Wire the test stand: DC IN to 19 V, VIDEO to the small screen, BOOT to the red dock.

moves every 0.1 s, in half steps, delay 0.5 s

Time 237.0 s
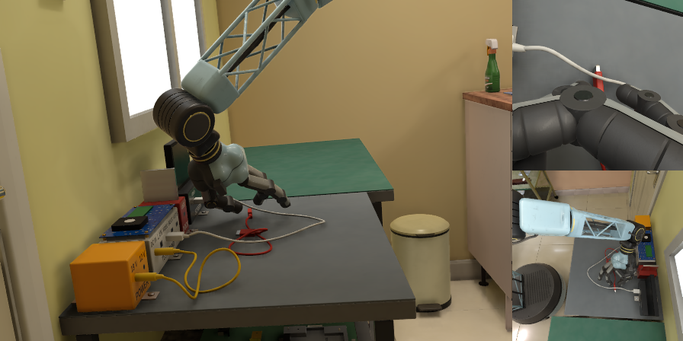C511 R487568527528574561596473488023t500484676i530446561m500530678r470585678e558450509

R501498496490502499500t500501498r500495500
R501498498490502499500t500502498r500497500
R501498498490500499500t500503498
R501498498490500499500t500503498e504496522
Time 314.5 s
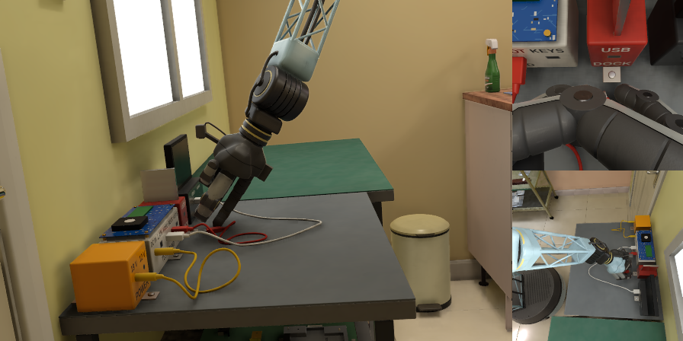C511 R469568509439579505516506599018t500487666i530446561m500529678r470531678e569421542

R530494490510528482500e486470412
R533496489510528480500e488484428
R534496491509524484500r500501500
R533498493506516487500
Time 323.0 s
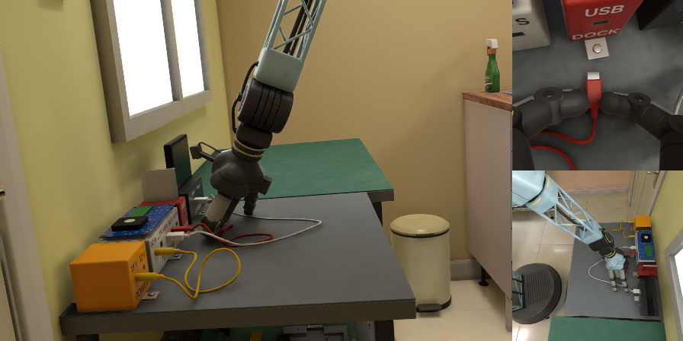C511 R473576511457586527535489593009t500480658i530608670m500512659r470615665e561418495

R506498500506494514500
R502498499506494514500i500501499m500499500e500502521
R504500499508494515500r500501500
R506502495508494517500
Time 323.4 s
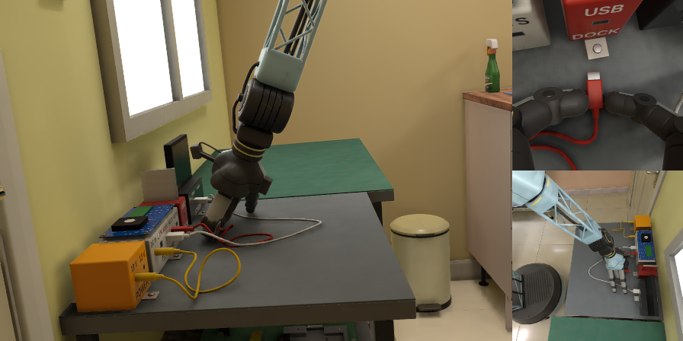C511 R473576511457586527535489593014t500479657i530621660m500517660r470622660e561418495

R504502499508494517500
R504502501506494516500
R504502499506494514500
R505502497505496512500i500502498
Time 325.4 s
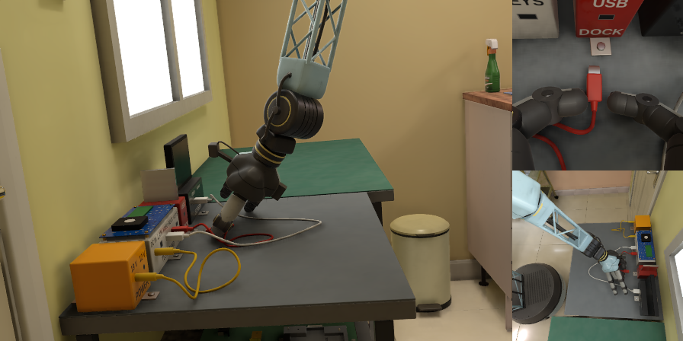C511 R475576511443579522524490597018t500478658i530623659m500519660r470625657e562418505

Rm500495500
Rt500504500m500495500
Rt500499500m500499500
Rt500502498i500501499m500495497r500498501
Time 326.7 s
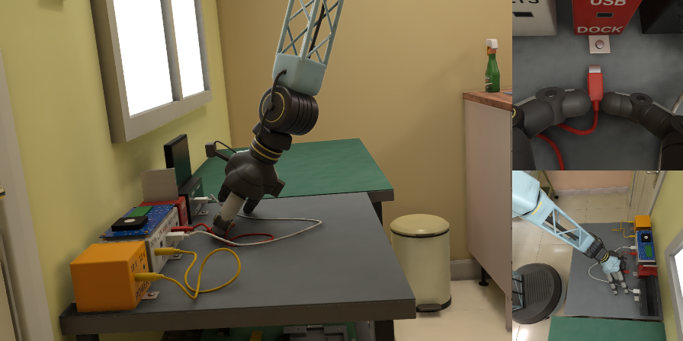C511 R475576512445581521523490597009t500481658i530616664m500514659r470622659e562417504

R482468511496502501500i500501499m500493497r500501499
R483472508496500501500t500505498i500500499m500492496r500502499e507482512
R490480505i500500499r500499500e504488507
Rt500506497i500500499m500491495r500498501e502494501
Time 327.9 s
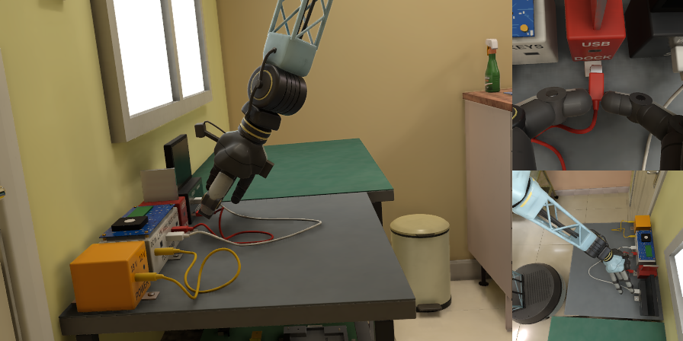C511 R471567514444581518523494597008t500482658i530606671m500514660r470610668e564410505

Ri500505496r500510492
hold
Ri500505496
hold
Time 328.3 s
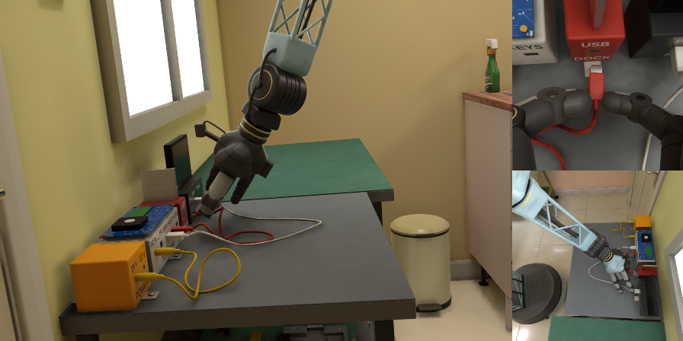C511 R471567514444581518523494597008t500482658i530605672m500514660r470610669e564410505

hold
hold
R493498502498498499500
R487498502494496498500
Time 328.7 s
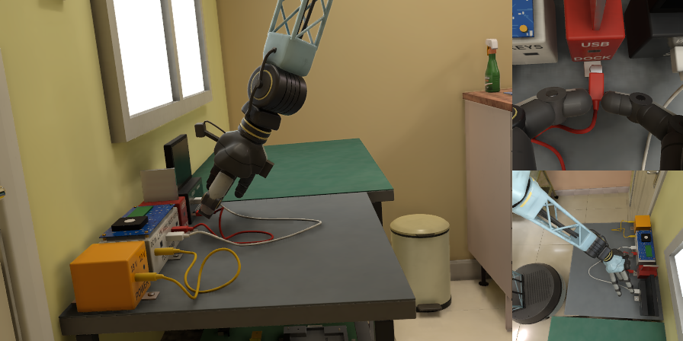C511 R471567514444581518523494597008t500482658i530608670m500514660r470626656e564410505

R484498504494494498500
R485498502496496499500
R490498499
hold
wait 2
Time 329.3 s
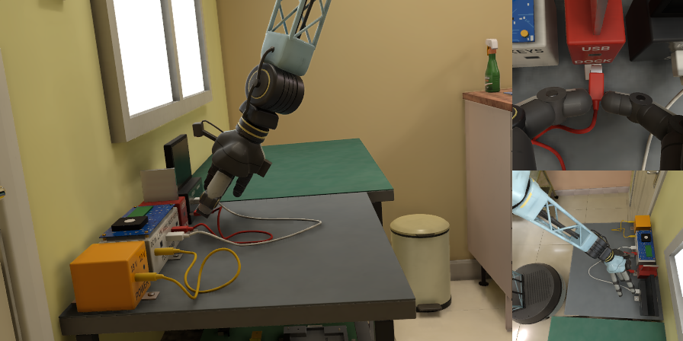C511 R469567514445582516522495597008t500482658i530607671m500514660r470626655e564410507

R499502502
hold
R498500501
hold
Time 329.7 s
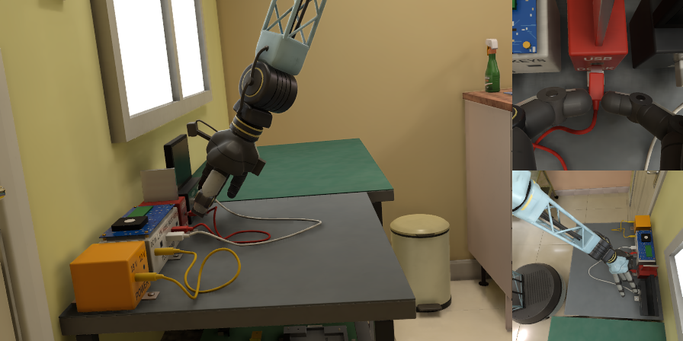C511 R467567514445582514520497598008t500482658i530607671m500514660r470626655e564411507

R496500499
hold
R496500499
R496500501
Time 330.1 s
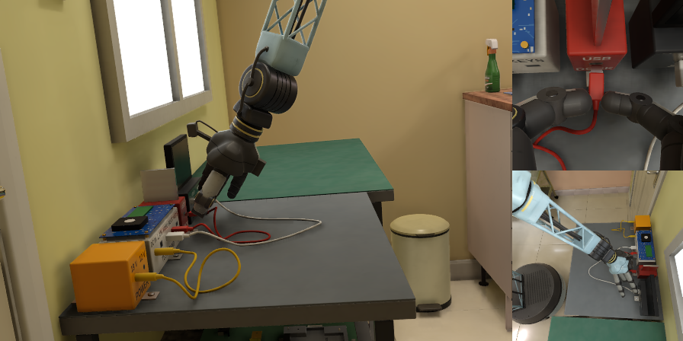C511 R467567514445582514520497598008t500482658i530607671m500514660r470626655e564411508

hold
hold
R500498500
hold
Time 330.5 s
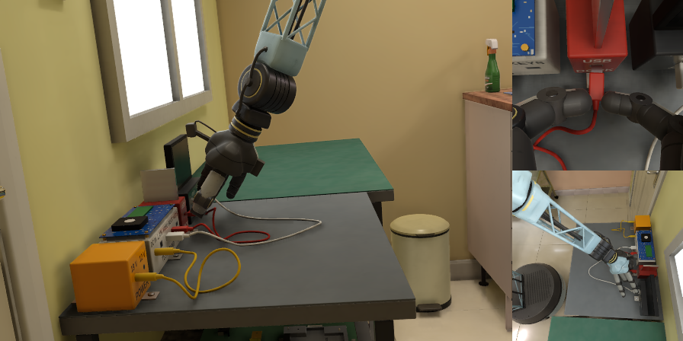C511 R466567514445582514520497598008t500482658i530607671m500514660r470626655e564411507

hold
R501500498
hold
R498500499
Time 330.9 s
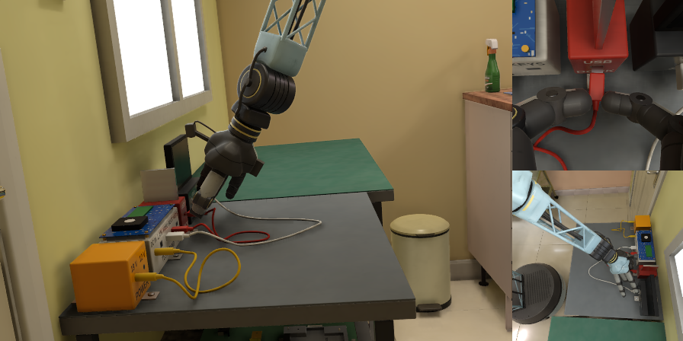C511 R466567514445582514520497598008t500482658i530607671m500514660r470626655e563412507

hold
hold
hold
R500500500
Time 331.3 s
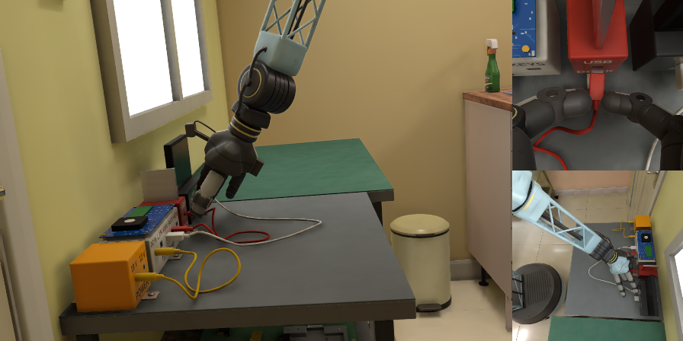C511 R466567514445582514520497598008t500482658i530607671m500514660r470626655e564411507

hold
R501500498
hold
hold
R498500499
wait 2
R498500499
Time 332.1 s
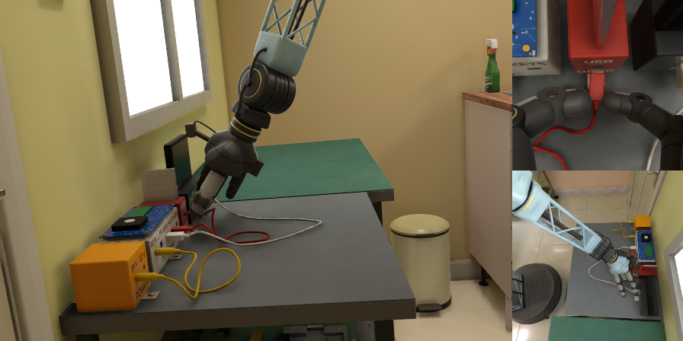C511 R466567514445582514520497598008t500482658i530607671m500514660r470626655e563411507

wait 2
R502498499
R511498499
R526496497
R538492497499498498500e512476531
R549480496496498493500
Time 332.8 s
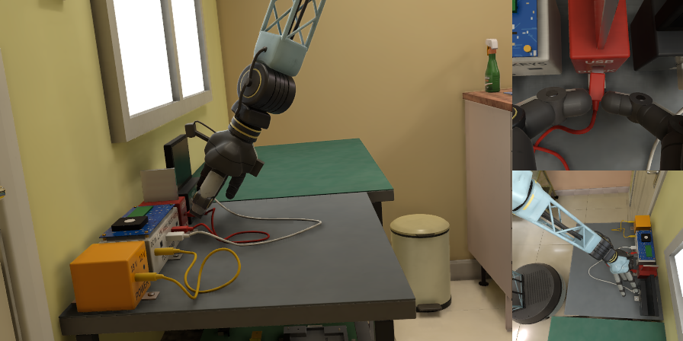C511 R466567514445582514520497598008t500482658i530607671m500514660r470626655e563411506

R555466498493498489500
R554456493491498487500
R552450494489498486500
R547448495491498487500
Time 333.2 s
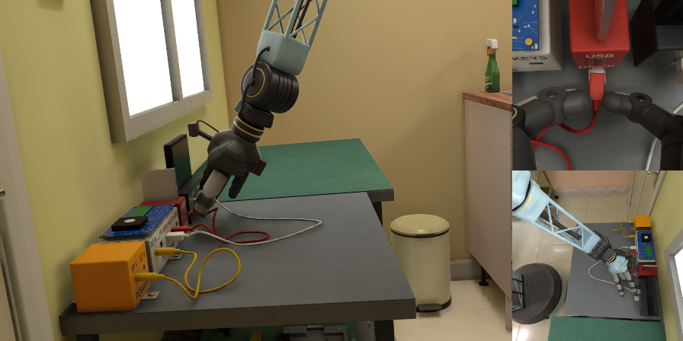C511 R469566513445582514520497598008t500482658i530607671m500514660r470626655e564410508

R545448497493498488500
R537458494495498490500
R530470496
R518484501
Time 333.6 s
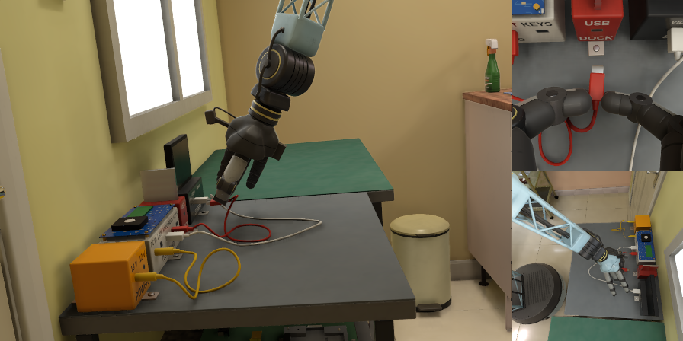C511 R480560512450586510519500598008t500482658i530607671m500514660r470626655e568400511

hold
R501500498
hold
hold
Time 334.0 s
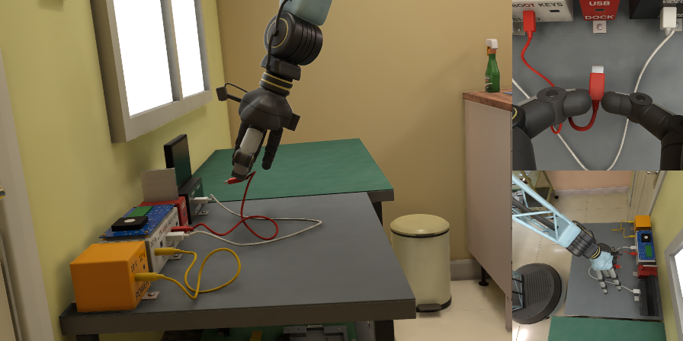C511 R489550511456590504518504598008t500482658i530607671m500514660r470626655e574387509

hold
R499500502489504495500
R499498502478510491500
R498498506470514489500
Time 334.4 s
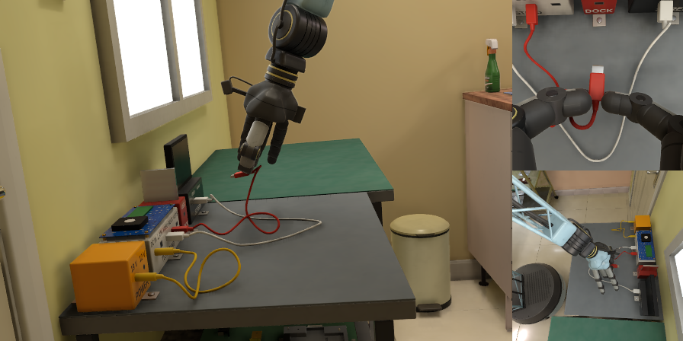C511 R492548511457590504517504598008t500482658i530607671m500514660r470626655e576385508

R498500506467514490500
R499500502467518492500
R499500502470524495500
R501500502476528497500
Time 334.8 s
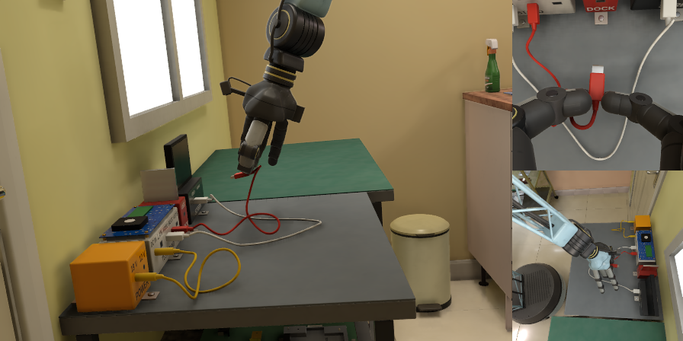C511 R492548511459591500520509598008t500482658i530607671m500514660r470626655e576385509

R500500500478532498500
R500500500480534498500
R502500501482534499500
R502500501484534499500
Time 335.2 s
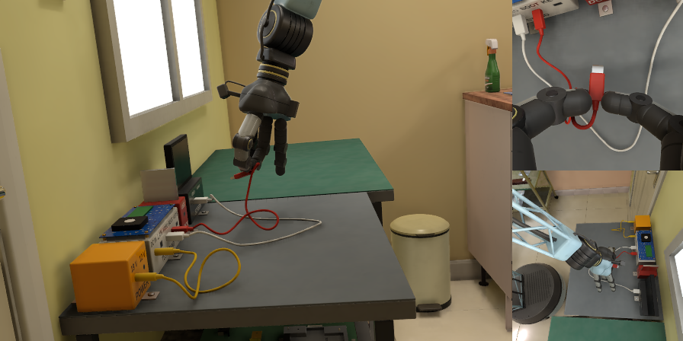C511 R491548511464592484533529590008t500482658i530607671m500514660r470626655e576386518

R500500500484534499500
R500500500484534499500
R502500501485536500500
R502500501485536500500
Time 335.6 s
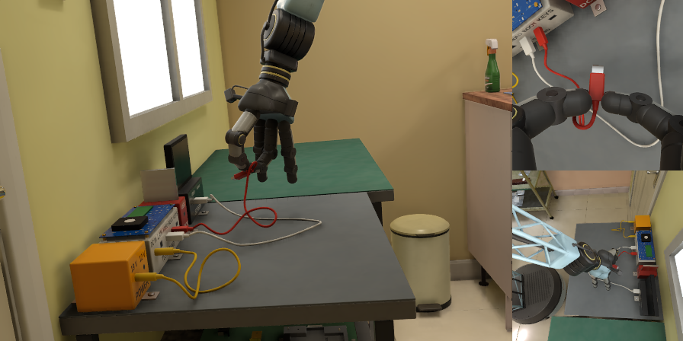C511 R491548511461590479553541574008t500482658i530607671m500514660r470626655e578388527

R502500501484536499500
R500500500484534499500
R499498498485534500500
R498498499485536500500
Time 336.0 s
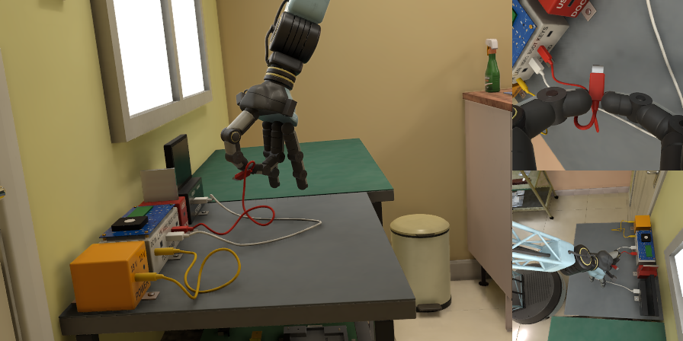C511 R491548511457588479568547556008t500482658i530607671m500514660r470626655e581390539

R500500500485536500500
R501500498485536500500
R501500498488536499500
R501500498488536499500
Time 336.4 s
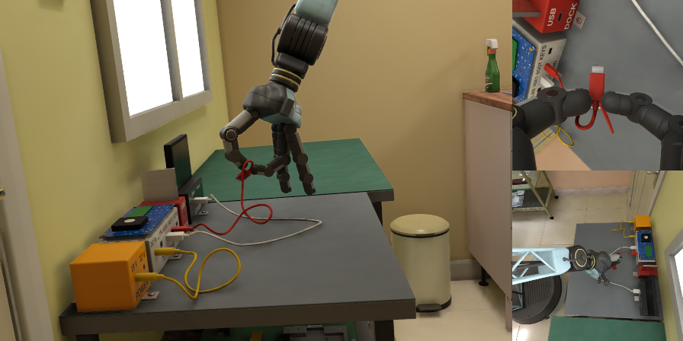C511 R492548511452586482582551527008t500482658i530607671m500514660r470626655e588401561

R501500498488536499500
R501502498488534499500e506544523
R501500498490530499500
R502500499494518500500
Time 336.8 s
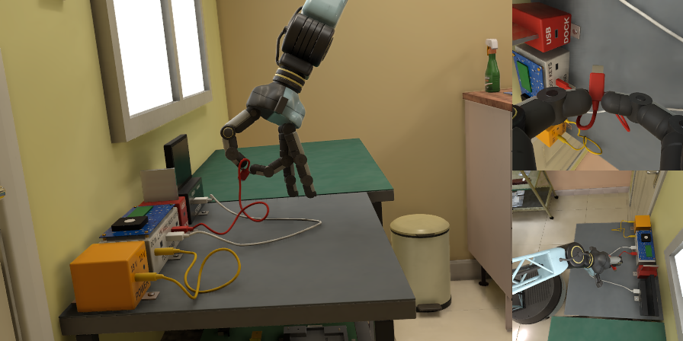C511 R492548511448585487585552498008t500482658i530607671m500514660r470626655e592411574

hold
R501500498
hold
hold
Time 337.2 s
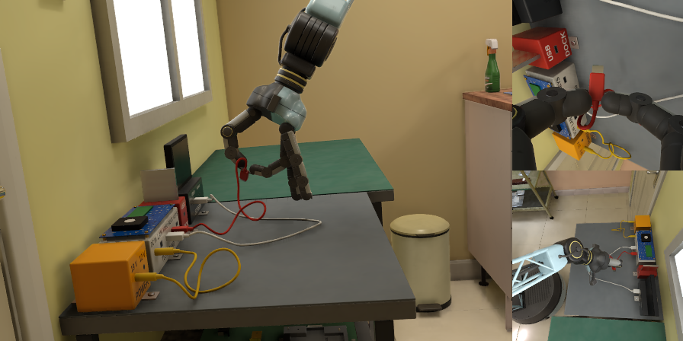C511 R492548511447584492583550475008t500482658i530607671m500514660r470626655e594419579

R500500500489504495500
R499500502478510489500
R499500504472512488500
R499500504470512487500e511502512
R499498504470512487500
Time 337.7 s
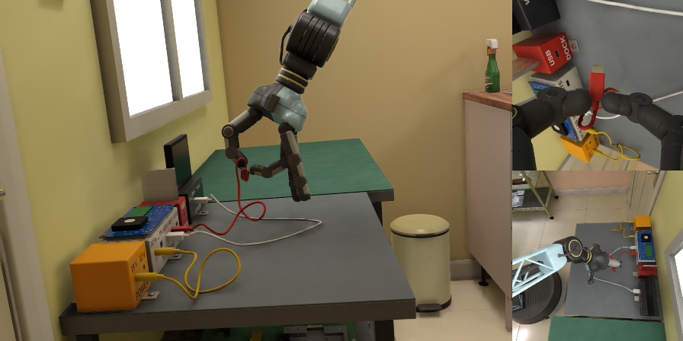C511 R492548511446584494581549467008t500482658i530607671m500514660r470626655e594422580

R499498504470512487500
R499500502470512487500e522538532
R498500501472512488500
R499500504472510488500
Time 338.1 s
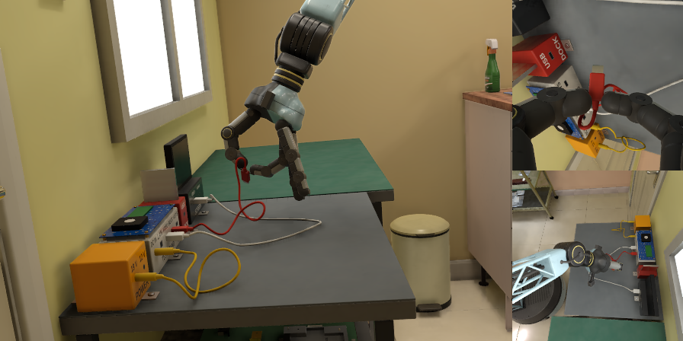C511 R492548511451586486581539457008t500482658i530607671m500514660r470626655e596421581

R499500502472510488500
R500502500481506492500
R500500500
hold
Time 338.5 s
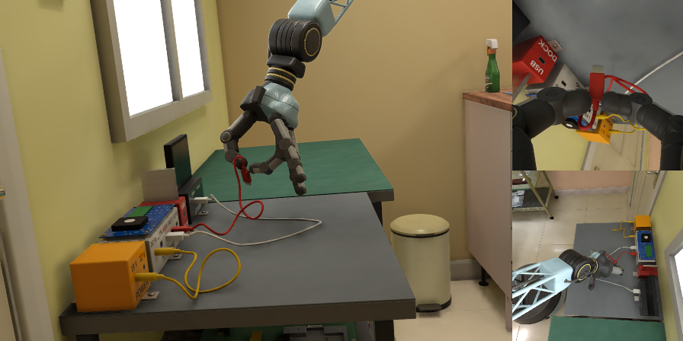C511 R492548511457586473580523444008t500482658i530607671m500514660r470626655e599425586

hold
R501500502492518491500
R500500500482538482500
R501498498474556474500e491474489
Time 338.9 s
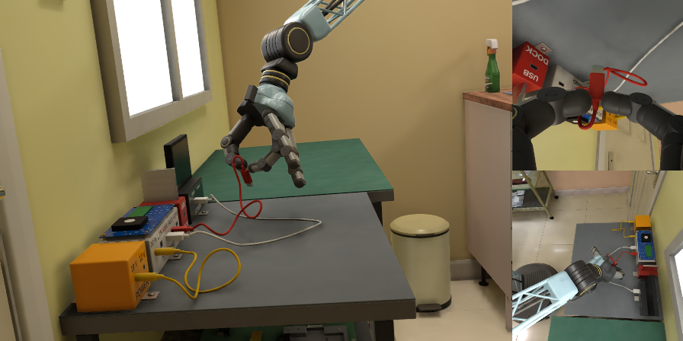C511 R491548511462583460576504435008t500482658i530607671m500514660r470626655e604437593

R501500498468568466500
R500500500465574463500
R500500500466576461500
R500498500464580460500
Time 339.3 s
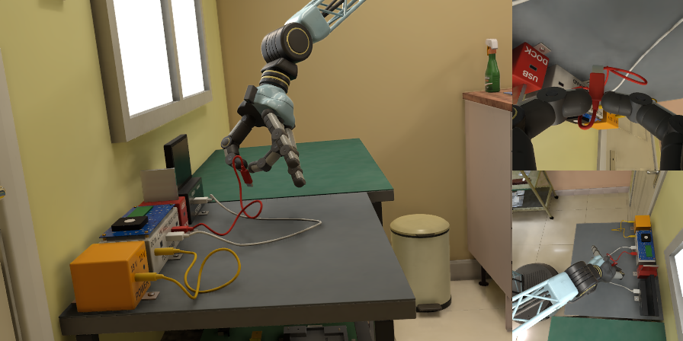C511 R492548512462583459573500432008t500482658i530607671m500514660r470626655e604437593

R500498500463582458500
R502500501461584457500
R500500500461586457500e483464472
R500500500463586458500
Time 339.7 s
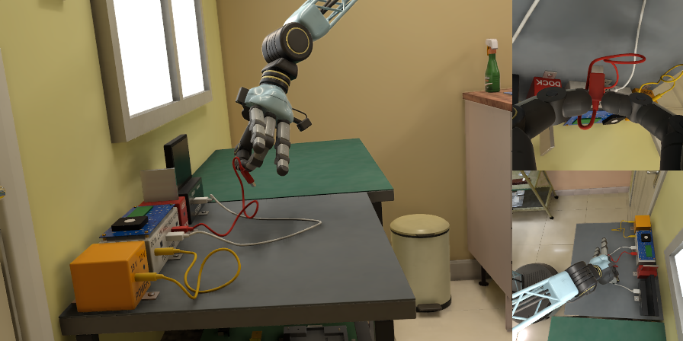C511 R491548511461583459538473411008t500482658i530607671m500514660r470626655e602430590

R500500500463584458500
R500500500461584457500
R502500501461586457500
R500498500463586458500
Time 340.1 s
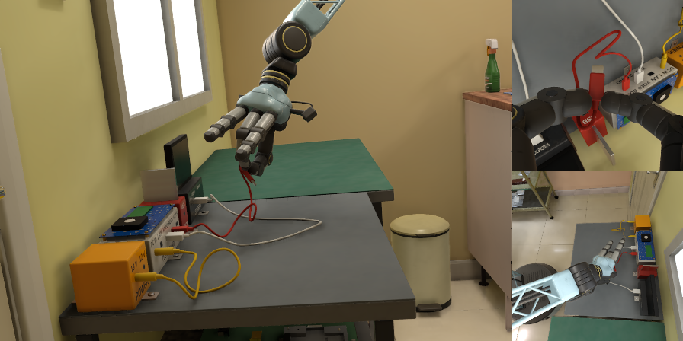C511 R491548511462583459472447420008t500482658i530607671m500514660r470626655e598421583

R501498498463584458500
R500500500460584459500
R501500502460586459500
R502500501461586457500
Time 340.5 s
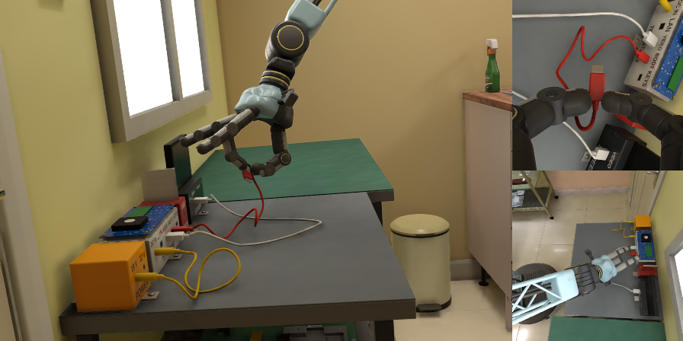C511 R491548511462583459415451482008t500482658i530607671m500514660r470626655e594414577

R499498496461584457500
R499500498465574463500
R500500500473558471500
R493508502486540483500
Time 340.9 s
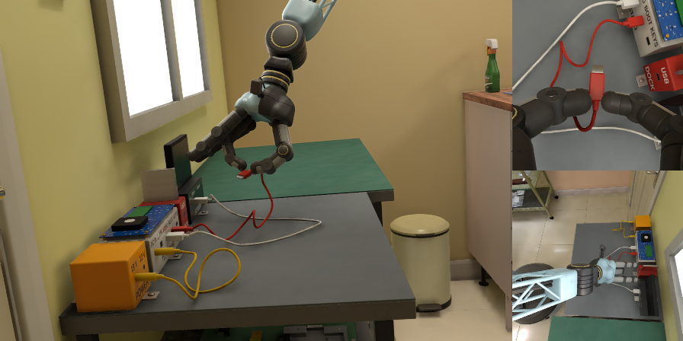C511 R491548511462583459411480541008t500482658i530607671m500514660r470626655e591409571

R478522504502524494500
R468534503515518505500
R466538502522520509500
R473536500524522509500
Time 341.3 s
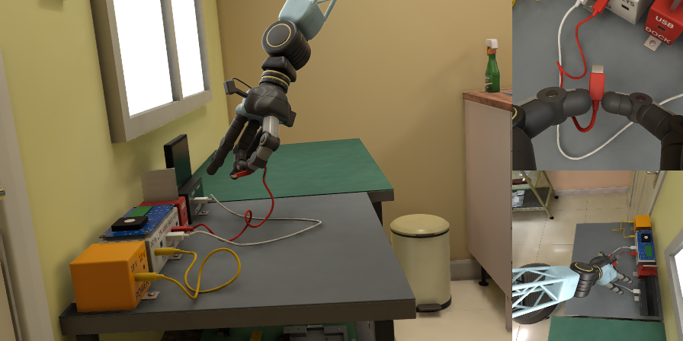C511 R491548511462583459460526588008t500482658i530607671m500514660r470626655e589405566

R475532501526522510500
R475530501528524510500
R472528502528524510500
R468530503527522508500
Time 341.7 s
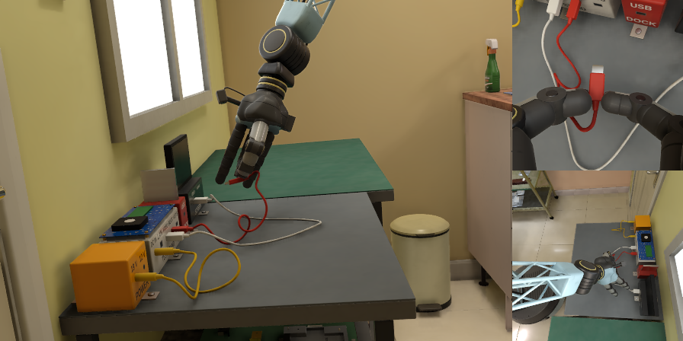C511 R487553512458584466483530594008t500482658i530607671m500514660r470626655e584405559

R459532505525520507500
R455526503519516506500
R460514503
R474506503
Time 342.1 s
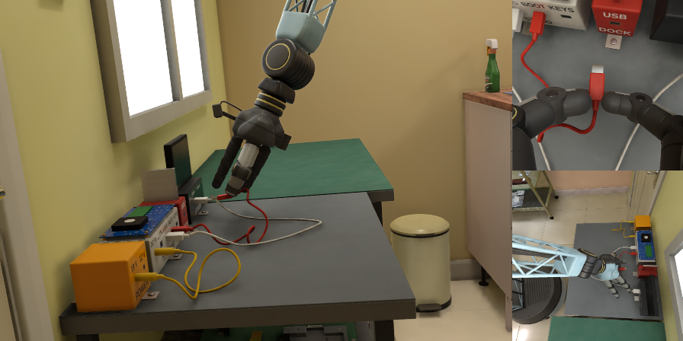C511 R481560513448585488498513599008t500482658i530607671m500514660r470626655e575404540

R489502503
hold
hold
hold
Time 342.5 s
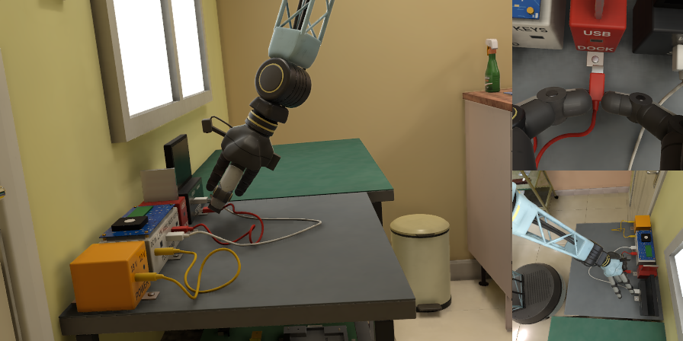C511 R474566515444583507511499599008t500482658i530607671m500514660r470626655e566408516

R495498496496502499500
R490498493494506498500
R487498494494506498500
R489498495
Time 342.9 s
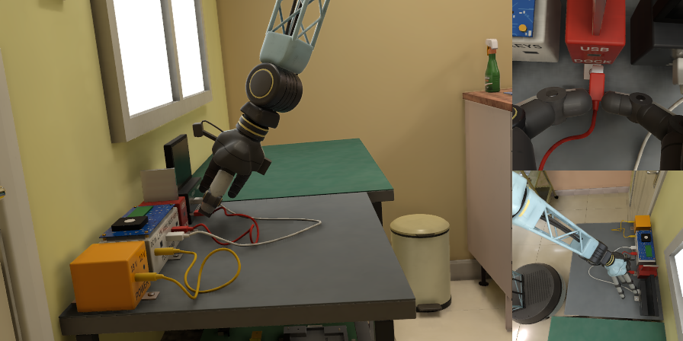C511 R469567515444582511513496599008t500482658i530607671m500514660r470626655e565410512

R494498500498502499500
hold
hold
hold
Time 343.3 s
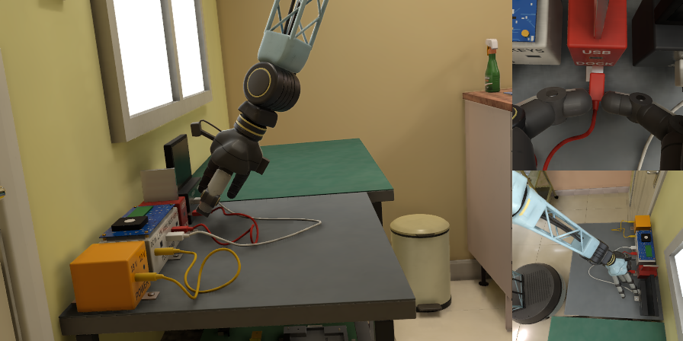C511 R469567515444582510514498599008t500482658i530607671m500514660r470626655e564410511

R501500502
hold
R499502502
R498502501
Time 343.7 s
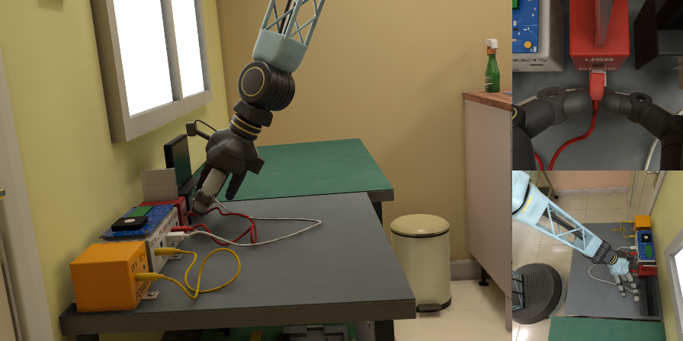C511 R467567514445583509517500599008t500482658i530607671m500514660r470626655e564411509

R496500501
hold
R498498499500496500500
R496500501500494500500
hold
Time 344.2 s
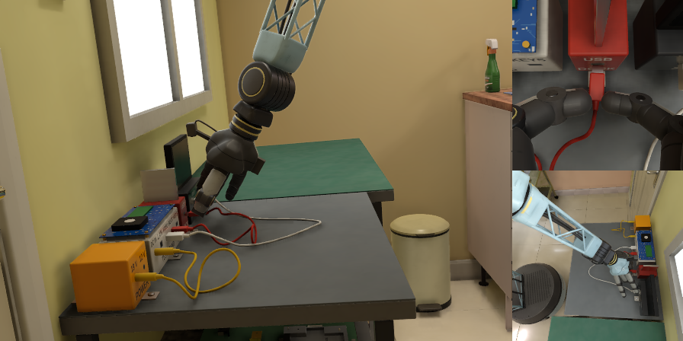C511 R467567514445583509517500599008t500482658i530607671m500514660r470626655e564411510

hold
hold
R500500500502498509500
R500502500503498518500
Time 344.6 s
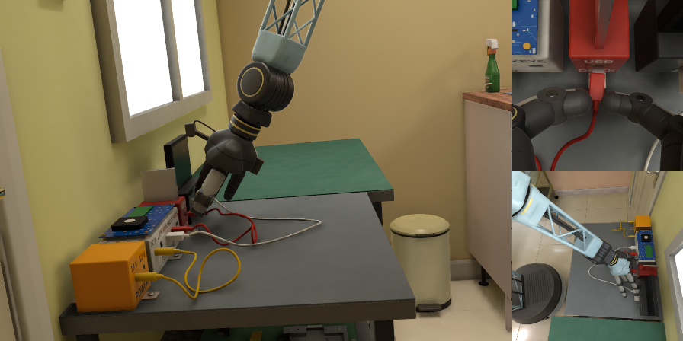C511 R466567514445583508515500599008t500482658i530607671m500514660r470626655e564411510

R501502502502498521500
R500500500501498523500e512530587
R501500498501498523500
R502500499502498521500
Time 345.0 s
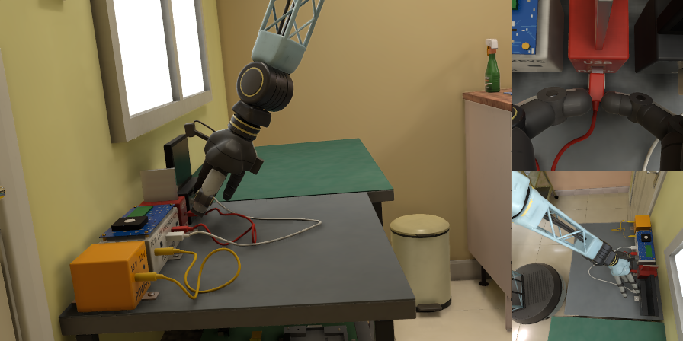C511 R466567514445583508514500599008t500482658i530607671m500514660r470626655e564411511

R501500498500498515500
hold
hold
hold
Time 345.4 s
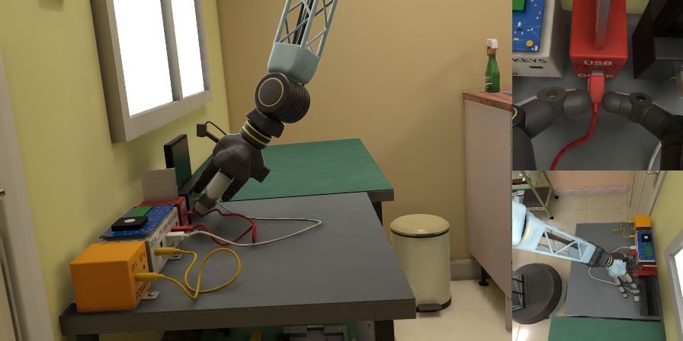C511 R466567515433573509513499599008t500482658i530607671m500514660r470626655e566416526

R499500502
hold
hold
hold
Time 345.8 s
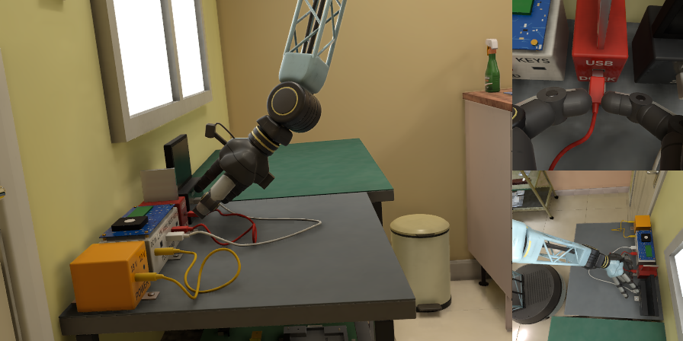C511 R466567514427567509512500599008t500482658i530607671m500514660r470626655e567420534

R498500501
hold
hold
hold
